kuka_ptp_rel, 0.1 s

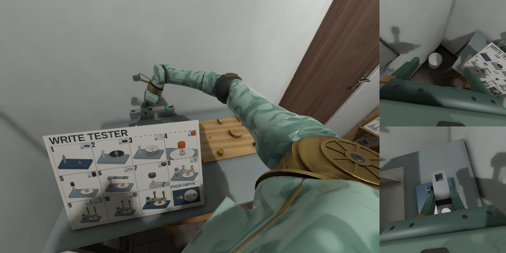R joints 94 38 -90 57 -85 73 -68, 665 -240 153, 29 51 -81, 87 -50 0, 34. L joints 67 119 -17 130 -87 86 0, 321 391 409, 68 -9 -73, -8 -100 5, 110. Torso joints 356. Base. Head -43 41. Camera 122 -57 501, 56 -52 -65, -68 -73 0

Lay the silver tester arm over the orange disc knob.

R: PTP_REL {A1 -0.10, A2 1.97, A3 -0.11, A4 4.75, A5 -0.89, A6 -1.55, A7 3.38}
R: GRIP(0.0)
